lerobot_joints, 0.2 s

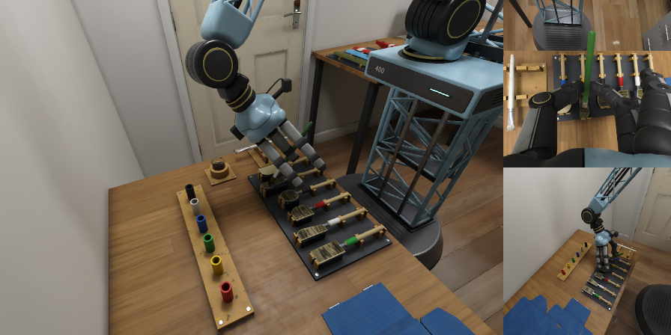R joints 8 44 18 100 1 71 -78, 588 101 121, -56 15 -81, 10 99 11, 3, tips 0 -16 174, 30 99 175, 0 11 177, -30 99 175. Torso joints 491. Camera 861 539 495, -28 -72 -64, -92 40 -4
{"j1.pos": 7.9, "j2.pos": 44.5, "j3.pos": 17.6, "j4.pos": 99.6, "j5.pos": 1.1, "j6.pos": 70.5, "j7.pos": -78.2, "grip.pos": 2, "thumb_x.pos": 0.0, "thumb_y.pos": -15.5, "thumb_z.pos": 174.4, "index_x.pos": 30.3, "index_y.pos": 99.4, "index_z.pos": 174.9, "middle_x.pos": 0.0, "middle_y.pos": 11.2, "middle_z.pos": 177.0, "ring_x.pos": -30.3, "ring_y.pos": 99.4, "ring_z.pos": 174.9, "t1.pos": 491.1}

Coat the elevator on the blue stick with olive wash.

{"j1.pos": 7.8, "j2.pos": 45.4, "j3.pos": 17.5, "j4.pos": 97.0, "j5.pos": 0.8, "j6.pos": 72.2, "j7.pos": -78.2, "grip.pos": 0, "thumb_x.pos": 0.0, "thumb_y.pos": 6.1, "thumb_z.pos": 163.6, "index_x.pos": 30.3, "index_y.pos": 99.2, "index_z.pos": 175.0, "middle_x.pos": 0.0, "middle_y.pos": -19.0, "middle_z.pos": 160.9, "ring_x.pos": -30.3, "ring_y.pos": 99.2, "ring_z.pos": 175.0, "t1.pos": 491.2}
